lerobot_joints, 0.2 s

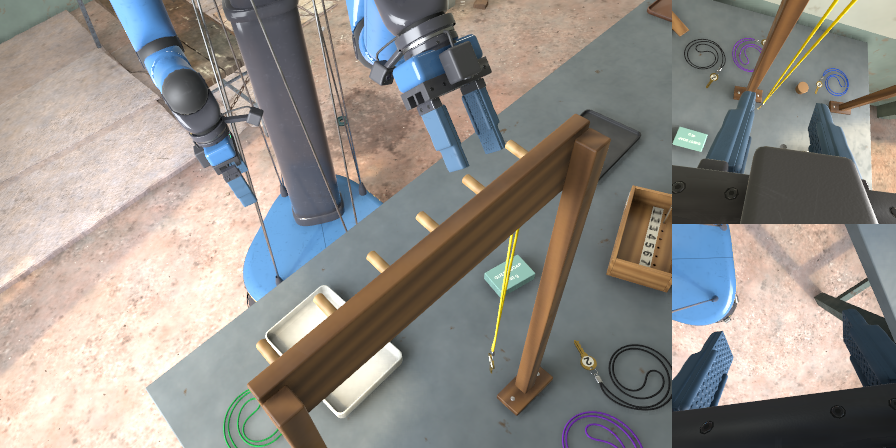R joints -18 -11 125 8 -105 101, 368 -95 981, 12 17 -98, 98 15 15, 94. L joints -2 39 106 -13 -100 25, 704 248 1295, 70 20 -69, 43 -88 19, 48. Torso joints 801. Base. Camera 1157 87 1792, -62 -2 -79, 16 98 -15
{"right_j1.pos": -17.6, "right_j2.pos": -10.6, "right_j3.pos": 125.1, "right_j4.pos": 7.5, "right_j5.pos": -104.7, "right_j6.pos": 100.7, "right_grip.pos": 100, "left_j1.pos": -1.5, "left_j2.pos": 39.2, "left_j3.pos": 106.4, "left_j4.pos": -12.9, "left_j5.pos": -100.0, "left_j6.pos": 24.7, "left_grip.pos": 51, "t1.pos": 800.8, "forward.pos": 0.0, "left.pos": 0.0, "turn_left.pos": 0.0}

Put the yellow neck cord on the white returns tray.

{"right_j1.pos": -17.6, "right_j2.pos": -10.6, "right_j3.pos": 125.1, "right_j4.pos": 7.5, "right_j5.pos": -104.7, "right_j6.pos": 100.7, "right_grip.pos": 100, "left_j1.pos": -2.4, "left_j2.pos": 42.5, "left_j3.pos": 104.6, "left_j4.pos": -14.0, "left_j5.pos": -99.5, "left_j6.pos": 14.3, "left_grip.pos": 51, "t1.pos": 800.8, "forward.pos": -0.1, "left.pos": 0.0, "turn_left.pos": 0.0}
